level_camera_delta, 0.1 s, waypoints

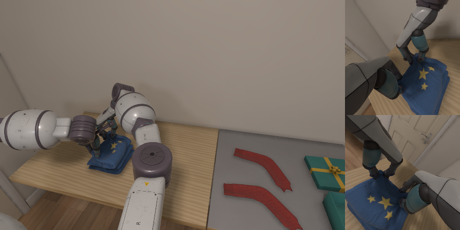R -341 642 780, 8 100 -4, -100 8 1, 0, tips 22 55 150, 36 71 155, 6 68 152. L -373 643 667, 9 99 5, 66 -2 -75, 0, tips 13 -50 152, 26 -68 154, 4 -72 155. Camera 752, -2 56 83, 100 4 0

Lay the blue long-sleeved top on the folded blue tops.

R495510500500501500500t504526487i493477489m501492496 L495510500500500500500t513465484i503521490m502515493
